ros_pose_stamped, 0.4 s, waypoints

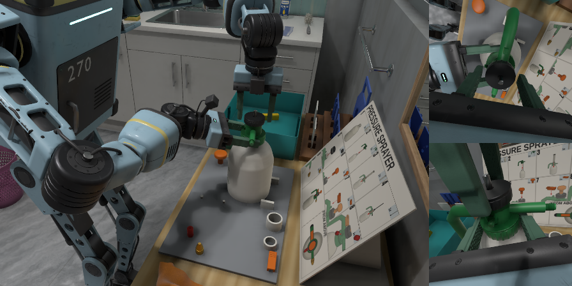R 530 18 197, 89 37 -26, 38 -92 0, 63. L 533 20 258, 0 1 -100, 99 13 0, 63. Base. Camera 640 -708 651, -23 80 -55, 96 29 1
right_pose: {position: {x: 0.5298, y: 0.0180, z: 0.1974}, orientation: {x: -0.777, y: -0.154, z: -0.598, w: 0.121}}
right_gripper: {position: 0.0626}
left_pose: {position: {x: 0.5330, y: 0.0198, z: 0.2579}, orientation: {x: -0.661, y: -0.750, z: -0.001, w: 0.003}}
left_gripper: {position: 0.0628}
base: {forward: 0.0000, left: 0.0000, turn_left: 0.000}

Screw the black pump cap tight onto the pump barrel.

right_pose: {position: {x: 0.5298, y: 0.0177, z: 0.1967}, orientation: {x: -0.780, y: -0.153, z: -0.596, w: 0.115}}
right_gripper: {position: 0.0488}
left_pose: {position: {x: 0.5326, y: 0.0195, z: 0.2585}, orientation: {x: -0.645, y: -0.764, z: -0.001, w: 0.003}}
base: {forward: -0.0001, left: 0.0005, turn_left: 0.000}
